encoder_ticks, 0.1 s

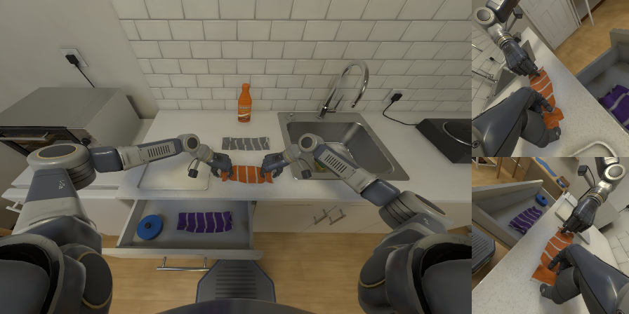R joints 51 60 -89 78 94 -66 -71, 484 -150 929, 5 0 -100, 1 100 0, 20, tips 15 23 124, 15 72 126, 6 44 74, -10 40 66, -21 39 60. L joints 34 77 -109 78 113 -44 -63, 485 56 929, 5 0 -100, 1 100 0, 20, tips 15 -22 124, 15 -72 125, 6 -43 74, -10 -41 66, -21 -40 59. Torso joints 685. Base. Head 0 52. Camera 110 0 1540, 62 0 -78, 0 -100 0
2623,2732,1032,2935,3121,1294,1243,20,15,23,124,15,72,126,6,44,74,-10,40,66,-21,39,60,2437,2919,810,2932,3338,1551,1328,20,15,-22,124,15,-72,125,6,-43,74,-10,-41,66,-21,-40,59,685,0,0,2048,2047,2634

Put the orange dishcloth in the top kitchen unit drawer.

2637,2737,1034,2959,3117,1292,1251,20,15,23,124,15,72,126,6,44,74,-10,40,66,-21,39,60,2448,2930,811,2954,3332,1554,1340,20,15,-23,124,15,-72,125,6,-43,74,-10,-40,66,-21,-40,59,685,0,0,2048,2047,2634
